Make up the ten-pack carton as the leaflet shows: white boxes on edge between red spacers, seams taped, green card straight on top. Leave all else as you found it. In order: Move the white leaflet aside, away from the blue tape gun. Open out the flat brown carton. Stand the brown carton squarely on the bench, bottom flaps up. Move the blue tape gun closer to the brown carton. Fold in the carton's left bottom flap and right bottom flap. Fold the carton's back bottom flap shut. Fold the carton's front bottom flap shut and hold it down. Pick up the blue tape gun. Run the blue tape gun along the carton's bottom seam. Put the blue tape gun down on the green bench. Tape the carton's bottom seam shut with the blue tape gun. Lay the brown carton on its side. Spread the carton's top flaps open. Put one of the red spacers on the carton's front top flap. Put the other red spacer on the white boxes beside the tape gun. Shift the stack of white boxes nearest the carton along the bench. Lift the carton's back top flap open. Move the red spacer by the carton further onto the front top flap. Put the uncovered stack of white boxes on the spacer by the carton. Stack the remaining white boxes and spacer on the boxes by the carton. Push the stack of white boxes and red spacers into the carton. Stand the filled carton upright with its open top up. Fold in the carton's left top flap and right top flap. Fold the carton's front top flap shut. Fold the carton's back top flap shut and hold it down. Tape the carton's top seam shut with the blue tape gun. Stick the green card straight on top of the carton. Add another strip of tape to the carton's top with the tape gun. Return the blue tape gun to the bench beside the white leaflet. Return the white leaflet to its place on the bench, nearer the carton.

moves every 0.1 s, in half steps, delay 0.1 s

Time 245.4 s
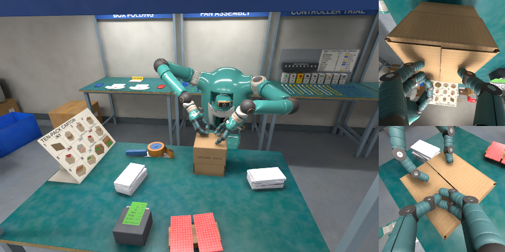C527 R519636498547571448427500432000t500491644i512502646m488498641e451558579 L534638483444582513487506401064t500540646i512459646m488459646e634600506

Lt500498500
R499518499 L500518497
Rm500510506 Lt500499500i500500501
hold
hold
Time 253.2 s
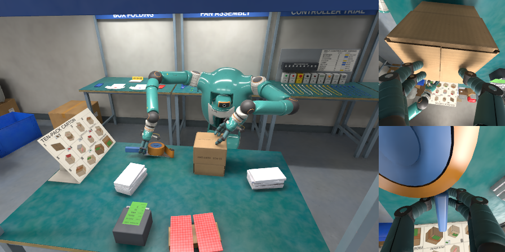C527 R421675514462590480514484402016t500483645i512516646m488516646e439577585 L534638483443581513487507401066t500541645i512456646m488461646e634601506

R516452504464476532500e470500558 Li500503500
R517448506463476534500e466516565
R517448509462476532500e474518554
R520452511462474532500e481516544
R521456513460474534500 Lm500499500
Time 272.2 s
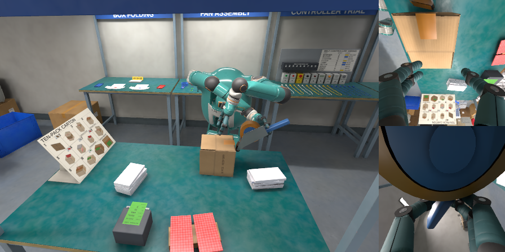C527 R596619477511494401523597496018t500483645i512522647m488515646e531581552 L537616473466594504485498401076t500547646i512454646m488454647e618584504

R484464504497500477500e480484497 L577444430505498531500
R483464506496500476500e480486497 L577448427505498531500
R486466506497498477500e477486497 L578450426507498533500
R491480503499498487500 L577456424505500531500
R496482501499500496500 L571456430504500530500
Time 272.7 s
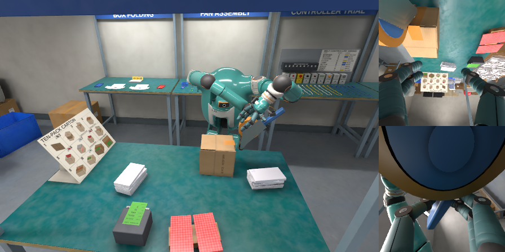C527 R592609478510488401545589494018t500483645i512522647m488515646e524577551 L561599451437577508487500401076t500547646i512454646m488454647e633583506

R491452503500500492500 L543474458501498518500
R479412504499500484500 L513492487500498506500
R458404505499500482500e449444505
R442416507497500480500e436450507
R424430508496500479500e422462507
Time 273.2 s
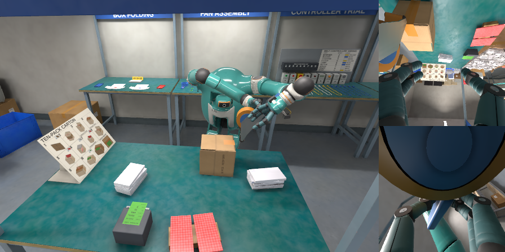C527 R585592479508486401556583493018t500483645i512522647m488515646e517569551 L567596445430571508488500401076t500547646i512454646m488454647e631582506

R407446511496500476500e405472509
R397464512496500476500e402484512
R392476513496500476500e404494516
R390490513497500477500e399504521
R392490513497500477500e404504528
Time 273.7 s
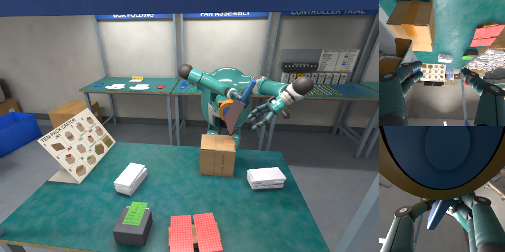C527 R558581483505481402574567491018t500483645i512521647m488515646e491562554 L566596445430571508488500401076t500547646i512454646m488454647e631582506

R392490513497502477500e406506533
R390488513496502476500e406506542
R391498515497500477500e406516548
R392502519496500479500e409520553
R388518523497502480500e416524557
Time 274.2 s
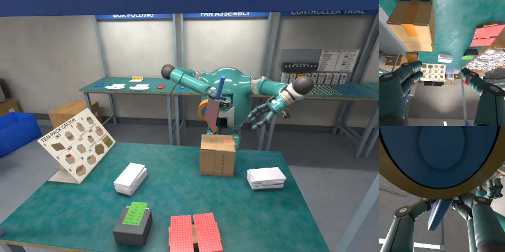C527 R525580487500477403588546489018t500483645i512521646m488514646e459566567 L566596445430571508488500401076t500547646i512454646m488454647e631582506

R388526526496504482500e420528562
R390528528496504482500e427530566
R391536529497502483500i500471486m500488496e433532572 L500500500
R395542530497502483500e440530573
R397548532497504480500e447534572
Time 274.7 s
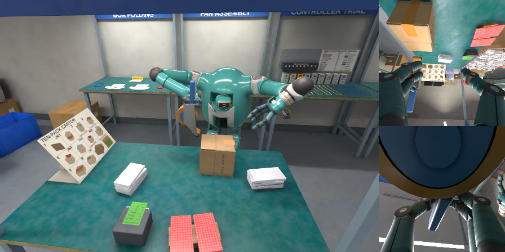C527 R497588494494475403594531486017t500483645i512520646m488514646e442573583 L566596445431571508488500401076t500547646i512454646m488454647e631582506

R402552535496504479500e456536569
R408558540496502482500e461534572
R409558548496502482500e468526571
R412562553497504480500e474524568
R416556557497504480500e477522573
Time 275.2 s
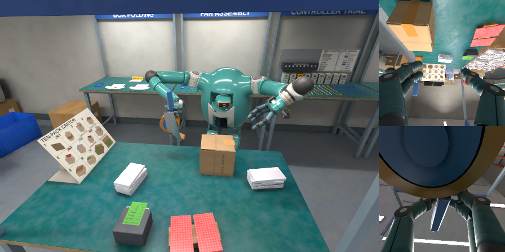C527 R470604506486474404598512483017t500482645i512519645m488514646e430582603 L566597445431572508488500401076t500547646i512454646m488454647e631582506

R416552560496502482500e483514573
R416560560496502482500e488512562
R418556559494504480500
R416556560497504480500
R423554556499502482500i500475488m500489496
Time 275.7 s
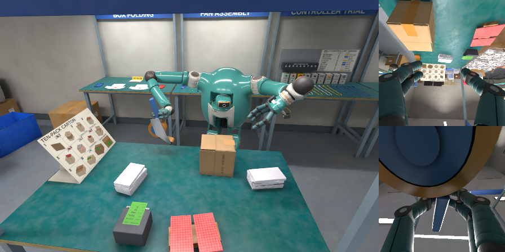C527 R446620522479473406598492480016t500482645i512518645m488514646e426586621 L566596445431571508488500401076t500547646i512454646m488454647e631582506

R453532535497502489500
R484508510
hold
Rt500523490i500477490
hold
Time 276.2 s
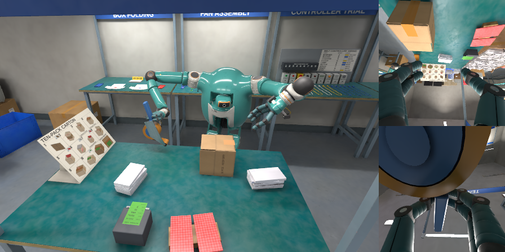C527 R438626528476474406597486479016t500482646i512516644m488514646e425587628 L566596445431571508488500401076t500547646i512454646m488454647e631582506

hold
R501498501
hold
hold
hold
R497530500500498486500
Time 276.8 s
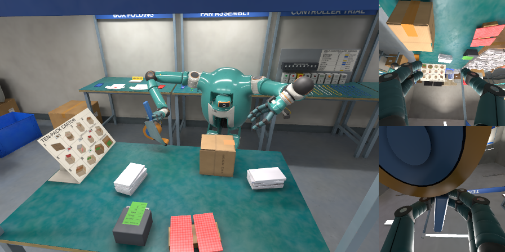C527 R438626528476474407597485479016t500482646i512517645m488514646e425587628 L566596445431571508488500401076t500547646i512454646m488454647e631582506

R492560497503500472500e499524476
R486560483517510466500e502510470
R480546469533520468500
R479544467540522469500
R479550470541522468500
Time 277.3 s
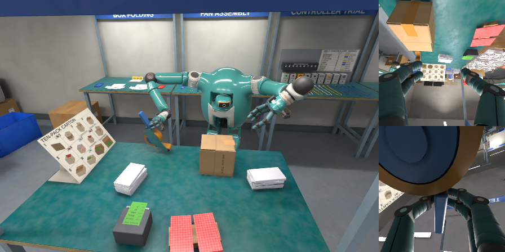C527 R434640524463497407588466466016t500481646i512516645m488514646e425589622 L566596445431571508488500401076t500547646i512454646m488454647e631582506

R478548472541524468500t500524489i500479491
R476548473541524468500
R478544474541524468500e509474460
R479542479543522466500e513470453
R479544481544522468500
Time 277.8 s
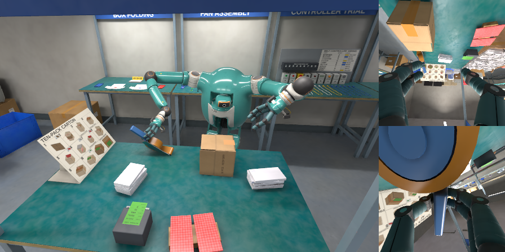C527 R427654516451544425565461435016t500481646i512516645m488514646e427585614 L566596445431572508488500401076t500547646i512454646m488454647e631582506

R480548486544524468500
R482548490541524468500
R483554494543524469500
R486556497544524468500
R490558501544524468500
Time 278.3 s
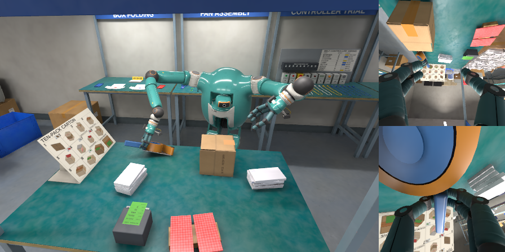C527 R421669513457582461538477411016t500482646i512516645m488514646e431581599 L566596445431572508488500401076t500547646i512454646m488454647e631582506

R491556503541524468500
R496550504538522471500
R501532504526514480500t500524488i500480492
hold
hold
